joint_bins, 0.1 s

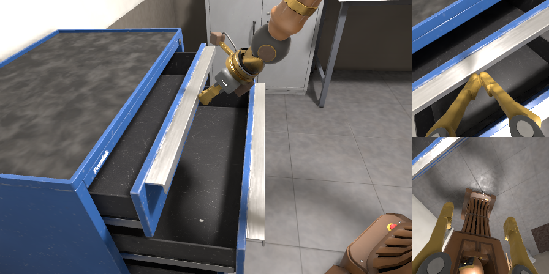R joints 119 1 87 76 118 94 -105, 426 63 996, 0 0 -100, 0 -100 0, 100. L joints 130 17 -12 97 15 15 -12, 595 455 797, 64 29 -71, 42 -91 0, 0. Torso joints 250. Camera 116 772 1137, 65 -42 -63, -58 -81 -6

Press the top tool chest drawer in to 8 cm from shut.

128 128 128 129 128 128 128 255 130 126 129 137 129 135 129 0 128
